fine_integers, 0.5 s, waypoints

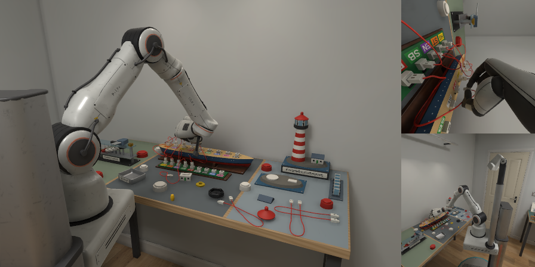R 735 -218 96, 79 -17 -58, 32 93 16, 0, tips 24 54 154, 26 81 156, 9 65 87, -14 62 77, -32 60 71. Base. Camera -574 -410 534, 95 11 -29, 11 -99 -2
73462,-21808,9621,4481,21482,-109,0,2400,5371,15393,2576,8078,15621,904,6474,8681,-1430,6200,7745,-3187,6042,7068,0,0,0

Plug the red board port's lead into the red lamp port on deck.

73443,-22130,8173,4641,21520,-441,0,2588,6496,14877,2772,6964,15012,909,6476,8784,-1440,6176,7838,-3109,5944,7154,-2,-5,0
